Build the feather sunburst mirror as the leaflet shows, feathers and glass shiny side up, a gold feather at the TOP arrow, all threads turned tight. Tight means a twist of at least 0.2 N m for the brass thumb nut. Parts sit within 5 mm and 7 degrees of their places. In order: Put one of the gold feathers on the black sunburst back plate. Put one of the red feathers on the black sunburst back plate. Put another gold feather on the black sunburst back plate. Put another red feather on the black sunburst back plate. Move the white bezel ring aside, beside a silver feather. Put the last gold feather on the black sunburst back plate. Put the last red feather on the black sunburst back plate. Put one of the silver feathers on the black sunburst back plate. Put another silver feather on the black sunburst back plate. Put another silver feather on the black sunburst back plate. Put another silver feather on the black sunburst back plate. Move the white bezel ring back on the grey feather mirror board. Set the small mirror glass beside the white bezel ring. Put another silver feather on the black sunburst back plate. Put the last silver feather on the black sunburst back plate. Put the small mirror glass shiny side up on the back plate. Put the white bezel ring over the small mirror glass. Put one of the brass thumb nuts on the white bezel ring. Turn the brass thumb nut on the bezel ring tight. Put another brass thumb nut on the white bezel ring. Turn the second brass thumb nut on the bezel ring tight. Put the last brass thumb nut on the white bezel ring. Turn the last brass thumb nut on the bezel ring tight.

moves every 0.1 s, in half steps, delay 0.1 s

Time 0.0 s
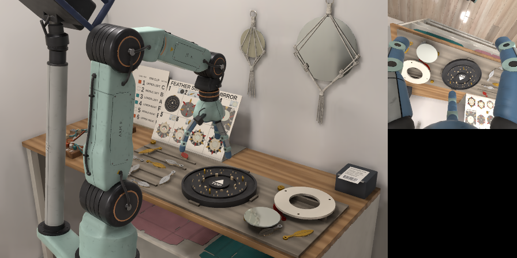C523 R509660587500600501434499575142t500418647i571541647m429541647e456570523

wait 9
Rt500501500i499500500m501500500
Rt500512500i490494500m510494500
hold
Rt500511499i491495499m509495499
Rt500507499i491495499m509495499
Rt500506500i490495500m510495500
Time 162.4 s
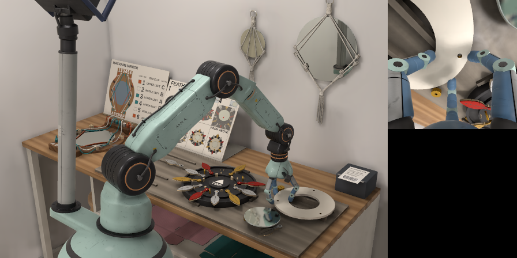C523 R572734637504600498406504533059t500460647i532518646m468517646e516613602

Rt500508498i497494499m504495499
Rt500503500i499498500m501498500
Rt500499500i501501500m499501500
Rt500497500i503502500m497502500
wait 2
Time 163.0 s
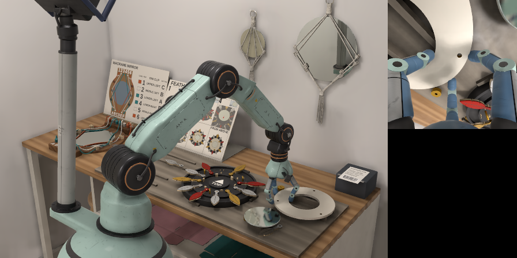C523 R572734637504600498406504533064t500457647i534519646m466519646e516613602

Rt500501500i502501500m498501500
hold
Ri501501500m499501500
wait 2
R498486500t500489499i510506500m490506500
R498470500t500477499i521512500m479512500
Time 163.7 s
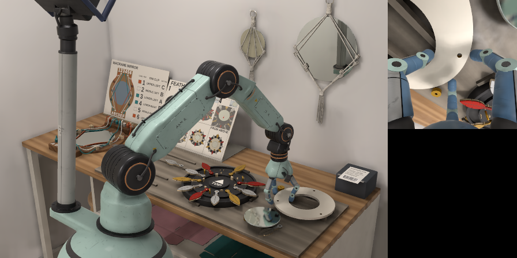C523 R572733637504600498406504533070t500456647i537521646m463521646e515612602

R495460497t500472500i527516500m473516500
R492456489
R484458476t500488499
R478464463500502502500t500495500
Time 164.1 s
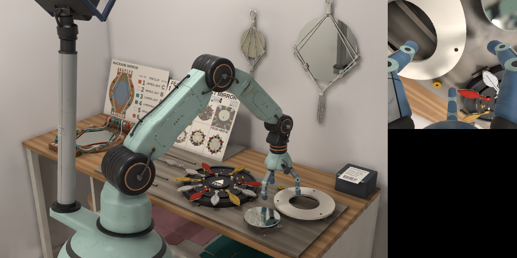C523 R570724634504600498406505533129t500428647i563536647m437536647e511605599

R473478453501504504500
R470490446501504504500
R470496446500504502500
R470500446500504502500
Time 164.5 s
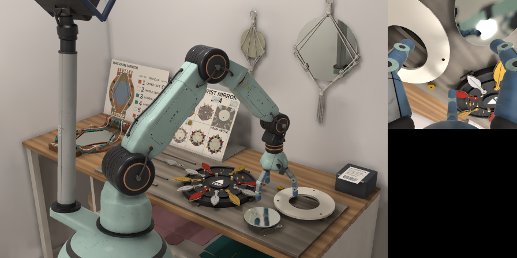C523 R564720623502600499407503535132t500426647i564537647m436537647e507598593

R470500444500504502500
R470500444500504502500
R470500446501504504500
R473502451501504504500
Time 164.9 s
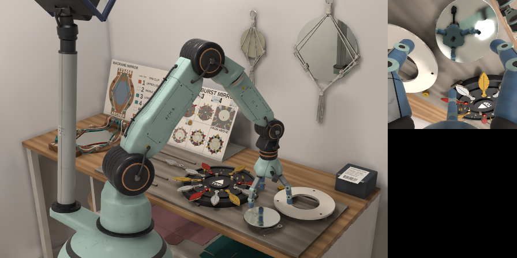C523 R557720611501600500408501538132t500426647i564537647m436537647e504592587

R478506457500504502500
R481512464
R487516478
R492518489
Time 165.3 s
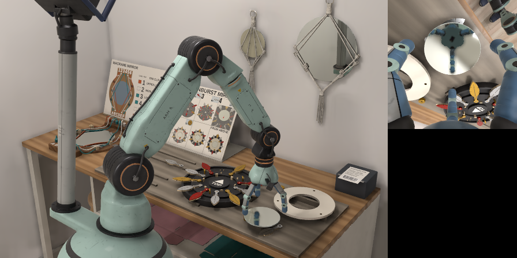C523 R553723603500600500408500540132t500426647i564537647m436537647e503591584

R497512496
R500504498
hold
hold
R502508502
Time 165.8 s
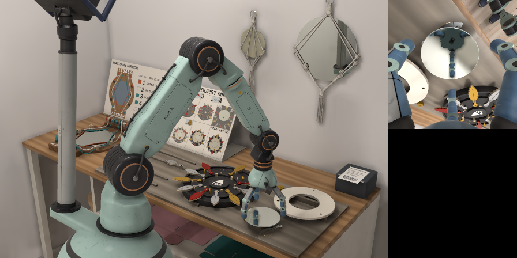C523 R552724603500600500408500540132t500426647i564537647m436537647e504591584

R507518503
R507524503502502500500
R504526501
R502524500
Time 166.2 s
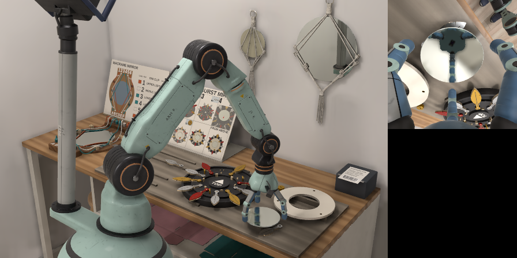C523 R554729603500600500409500541132t500426647i564537647m436537647e507594586

R500518500
hold
hold
R500500500
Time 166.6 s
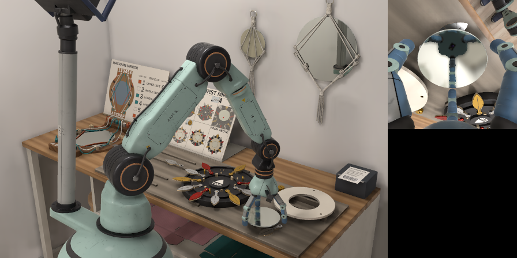C523 R554732603500600500409500541132t500426647i564537647m436537647e509596586

hold
Rt500506500i495498500m505498500
hold
Ri496498500m504497500
Ri496497500m504497500
Rt500501500i496497500m504497500
Rt500501500i496497500m505497500
Rt500503499i499500500m500501500
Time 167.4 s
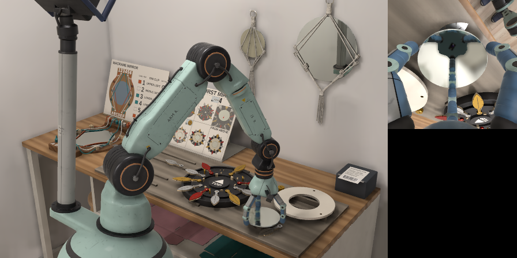C523 R554732603500600500409500541118t500432647i558533646m442533646e509596586

Rt500504499m499501500
Rt500502500i495498501m505498501
Rt500504501i490494501m512493501
Rt500505501i488493501m513492501
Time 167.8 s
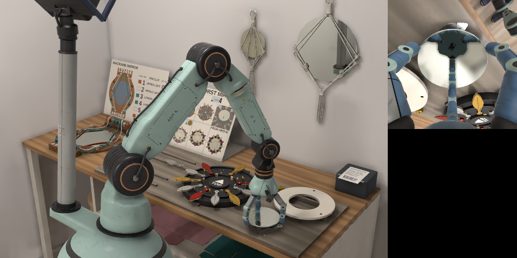C523 R554732603500600500409500541116t500433646i557533647m443533647e509596586

Ri489494501m511494501
Rt500506501
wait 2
R500478502
R505456507
R518448530500502500500
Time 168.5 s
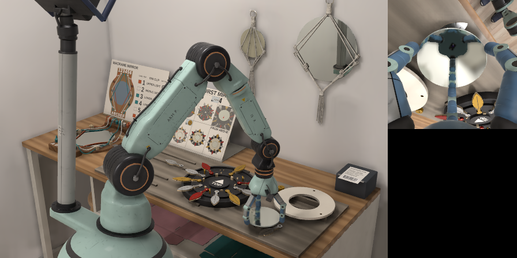C523 R554728604500600500409500541115t500433647i557532647m443532646e506593585

R534452556500504500500
R547470574500504500500
R550490582500506500500
R553500585500506500500
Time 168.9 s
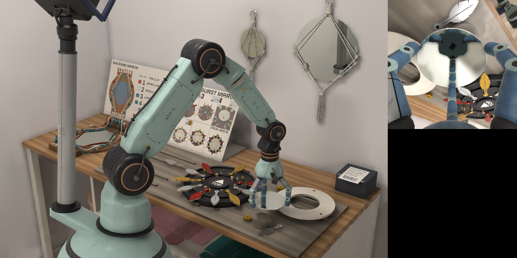C523 R562720616500600500410500543115t500433647i557532647m443532646e507596590

R552502583500506500500
R547516576500506500500
R540528569502504498500
R526538543502502498500
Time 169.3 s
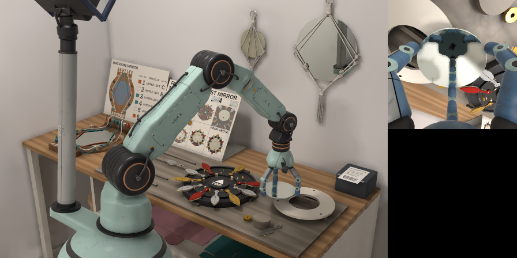C523 R572723634499600499412500547115t500433647i557532647m443532646e514609599

R510538517
R502524502
R500508500
hold
